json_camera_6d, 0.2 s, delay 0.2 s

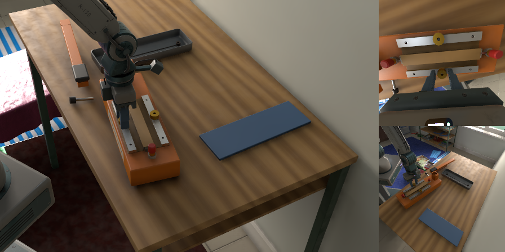R -163 -18 1227, -4 74 67, 32 64 -69, 31. Base. Camera 909, 4 -74 -68
{"arm": {"position": [-0.163, -0.018, 1.227], "rotation": [0.945, -0.192, 0.264, 0.324, 0.645, -0.692], "gripper": 0.031}, "base": [0.000, 0.000, 0.000]}

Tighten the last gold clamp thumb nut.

{"arm": {"position": [-0.163, -0.017, 1.227], "rotation": [0.941, -0.200, 0.273, 0.337, 0.644, -0.687], "gripper": 0.000}, "base": [0.000, 0.000, 0.001]}
